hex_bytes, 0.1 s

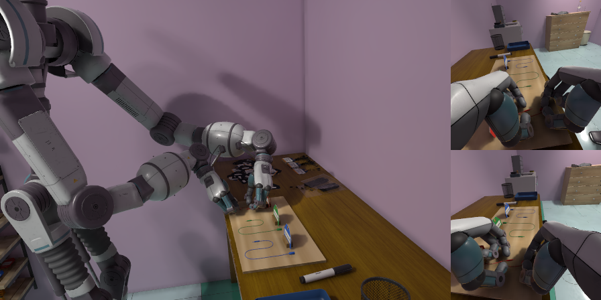R -2 527 1010, 57 82 0, -5 4 -100, 0, tips 25 46 133, 27 67 136, 9 56 78. L 47 522 1019, -40 91 -10, -27 -1 96, 6, tips 24 -39 133, 26 -76 135, 8 -55 92. Base. Camera 535, -2 28 96, 100 8 0

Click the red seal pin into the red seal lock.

800800800800800800FFF8008008008008008008008008008027D68047EF7EB7F8F978017FA7EF8008227EF80D8007F1800800800
